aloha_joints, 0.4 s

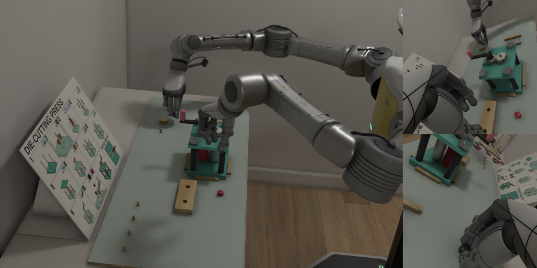R joints 76 49 -63 64 115 -70 -55, 764 -232 51, 0 0 -100, 17 98 0, 8, tips 16 38 135, 26 65 136, 7 59 135, -11 46 61. L joints 89 83 -69 119 106 -56 7, 597 237 230, 0 -1 -100, -63 78 0, 30, tips 15 -28 134, 26 -73 135, 7 -74 135, -11 -44 71. Torso joints 586. Base. Camera 562 1414 958, 6 -86 -51, -99 -10 5
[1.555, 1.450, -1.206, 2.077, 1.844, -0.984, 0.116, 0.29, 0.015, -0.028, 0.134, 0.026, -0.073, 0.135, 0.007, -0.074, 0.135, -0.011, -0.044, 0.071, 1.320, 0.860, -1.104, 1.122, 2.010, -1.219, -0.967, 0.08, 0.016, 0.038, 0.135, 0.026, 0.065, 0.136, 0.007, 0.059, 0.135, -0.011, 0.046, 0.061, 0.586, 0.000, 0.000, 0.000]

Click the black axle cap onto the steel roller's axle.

[1.561, 1.453, -1.219, 2.081, 1.843, -0.975, 0.116, 0.29, 0.015, -0.028, 0.134, 0.026, -0.073, 0.135, 0.007, -0.074, 0.135, -0.011, -0.044, 0.071, 1.344, 0.899, -1.142, 1.246, 2.019, -1.168, -0.876, 0.00, 0.016, 0.051, 0.131, 0.024, 0.056, 0.133, 0.006, 0.055, 0.133, -0.011, 0.047, 0.060, 0.588, 0.000, 0.000, 0.000]
